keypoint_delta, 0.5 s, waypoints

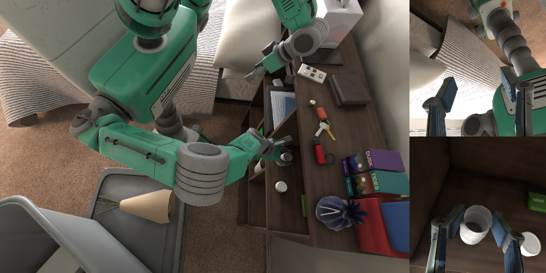R 360 716 218, 83 56 -9, -12 0 -99, 37. L 193 519 481, -41 88 25, -60 -6 -80, 62. Base. Camera 1582, 2 92 39, 100 -3 0

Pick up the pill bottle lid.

R479497502503500526497501473 L487540433547523468546520469 B500500500
